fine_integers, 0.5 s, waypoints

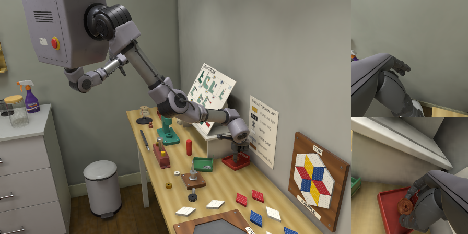R 461 -480 36, 0 0 -100, 92 38 0, 19, tips 15 23 124, 22 69 125, 5 45 63, -12 42 56, -28 40 51. L 545 418 300, 38 6 -92, 2 -100 -5, 96, tips 15 12 123, 26 -105 124, 5 -106 125, -16 -106 122, -40 -102 103. Camera -637 -1060 779, 70 60 -40, 64 -77 -4
46052,-48012,3553,-17449,-26061,-30,1922,1480,2261,12398,2245,6903,12538,500,4463,6320,-1171,4215,5594,-2767,3982,5087,54539,41772,30031,-30275,-97,-5983,9600,1502,1197,12309,2592,-10542,12444,500,-10619,12530,-1612,-10636,12167,-3972,-10202,10318

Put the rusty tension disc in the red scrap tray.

46130,-48056,2096,-17465,-26062,-34,386,1691,3451,12136,2147,5733,12246,500,4468,6317,-1160,4219,5587,-2746,3989,5081,54570,41788,30072,-30275,-96,-5985,9600,1500,1195,12310,2592,-10540,12445,500,-10616,12531,-1612,-10635,12167,-3972,-10201,10319
